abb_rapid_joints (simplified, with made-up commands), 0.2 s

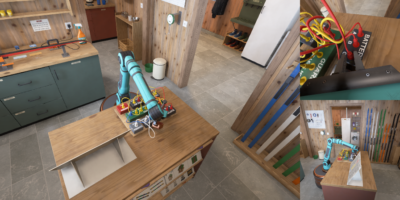R joints -13 14 93 35 106 48, 632 261 75, -61 43 -67, 58 82 0, 23. Base. Camera 1442 -65 979, -71 20 -67, 23 97 4
MoveAbsJ [-13.2,13.8,93.4,35.3,105.8,48.0], v10, fine, tool0;
g_MoveTo 23.4;
Set_base [0.0,0.0,0.0];

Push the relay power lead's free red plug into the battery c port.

MoveAbsJ [-12.7,14.1,92.7,35.2,106.3,47.8], v20, fine, tool0;
g_MoveTo 23.5;
Set_base [0.1,0.1,0.0];
